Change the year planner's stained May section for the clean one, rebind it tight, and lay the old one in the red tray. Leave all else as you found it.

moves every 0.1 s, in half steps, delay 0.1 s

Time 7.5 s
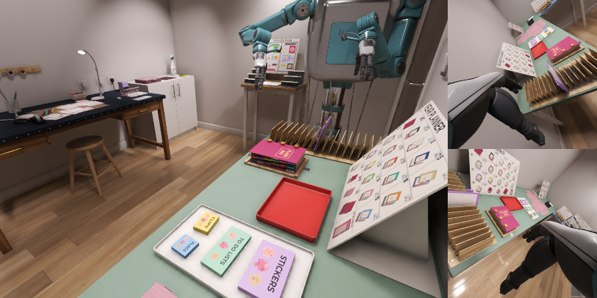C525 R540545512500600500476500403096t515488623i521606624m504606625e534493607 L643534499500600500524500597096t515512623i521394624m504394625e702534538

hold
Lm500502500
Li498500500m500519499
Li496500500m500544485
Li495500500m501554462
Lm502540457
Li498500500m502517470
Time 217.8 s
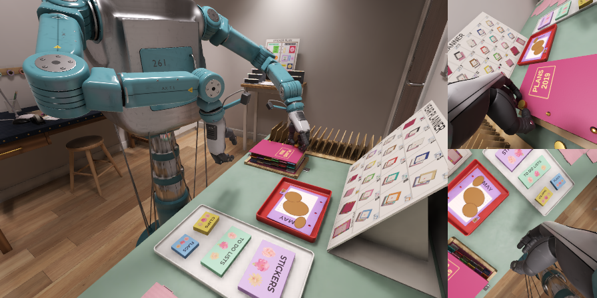C525 R504572401542562566467579448030t515524625i521570626m504569626e427515353 L566592441499600500454499589016t517475606i517431607m506456574e541522531

L505498504501392498500t500495500i500505500
L503498504501388498500
L499500502501386498500i500505500
L497502501503386499500t500498500i500505500
L496500498503414499500t501500500i500505500
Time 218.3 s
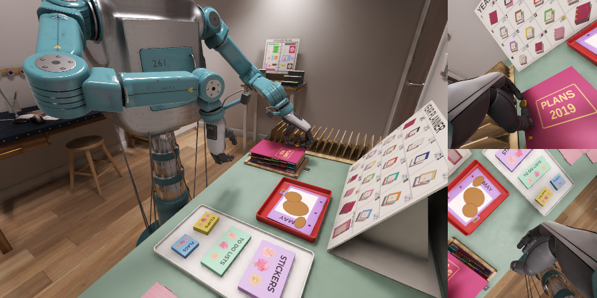C525 R504572401542562566467579448030t515524625i521570626m504569626e427515353 L567592442499600499400499509009t517470607i518437608m506456574e529542517

L496500498503458499500t500503500i501505500
Lt500501500i500501500
Lt500496498i501503498m500500499
Lt501492497i501506496m500500497
Lt501491496i502508495
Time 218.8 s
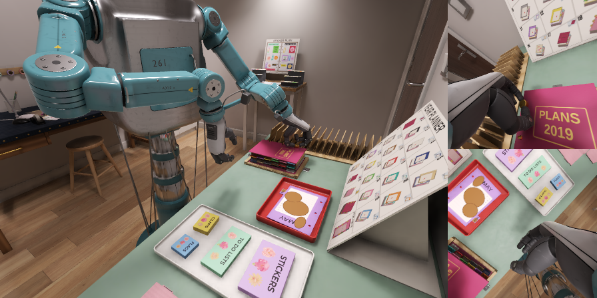C525 R504572401542562566467579448030t515524625i521570626m504569626e427515353 L567592442500600500400500490006t518469606i518440607m507456573e526544512

L500500500500514500500i501508496m500500497
L501500498500556500500t501492497i502509496m500500497
L501502498500594500500m500500497
L501504498500612500500m500500497
L501504498500612500500m500500497e548424567
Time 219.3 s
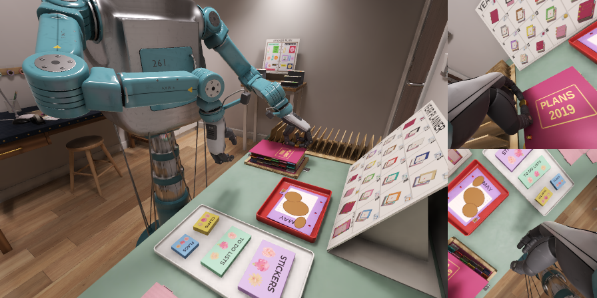C525 R504572402542562566467579448030t515524625i521570626m504569626e427515353 L567592442500600501411500546004t518468606i520440608m507456568e532536525

L499504497499606502500
L499504497499600502500m500500497e551426519
L499504497499588502500
L500502500499576502500
L501502498500572500500m500499498
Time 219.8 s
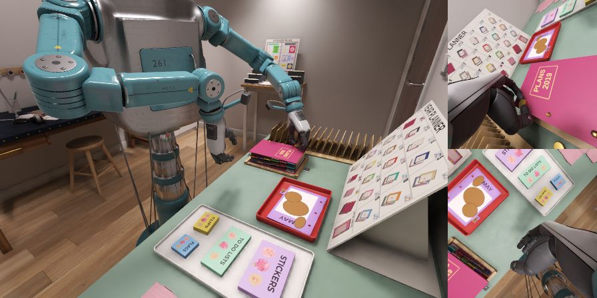C525 R504572401542562566467579448030t515524625i521570626m504569626e427515353 L567592442500600500476500597004t518467606i520440608m507456564e544519530

L501504498500574500500
L501502498500576500500
L501502498500578500500
L499502497500590500500
L499502497502604501500
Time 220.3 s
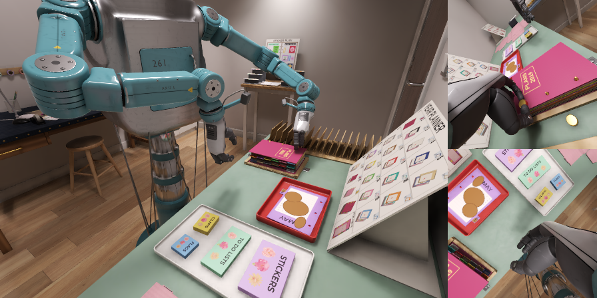C525 R504572401542562566467579448030t515524625i521570626m504569626e427515353 L567592441501600500546500589005t518467606i520440608m507455562e547520519

L497502496502612501500
L497502496502614501500
L497502496500616500500
L496502498500614500500t500494498e489474364
L496502498503580499500t500497499i500504498
